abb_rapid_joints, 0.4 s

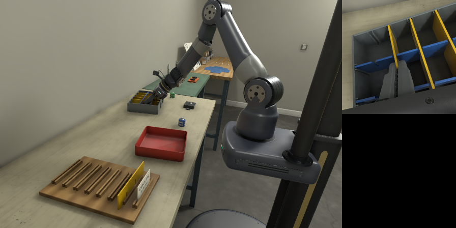R joints 32 49 94 91 27 58, 584 -210 40, 70 10 -71, 13 -99 0, 2. Torso joints 529. Base. Camera 231 855 421, 18 -91 -37, -97 -23 8
MoveAbsJ [32.2,49.1,93.9,91.0,27.0,58.5], vmax, fine, tool0;
g_MoveTo 2.1;
Set_torso [529.0];
Set_base [0.0,0.0,0.0];

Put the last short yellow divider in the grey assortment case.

MoveAbsJ [32.2,49.2,93.8,90.9,27.0,58.6], vmax, fine, tool0;
g_MoveTo 15.1;
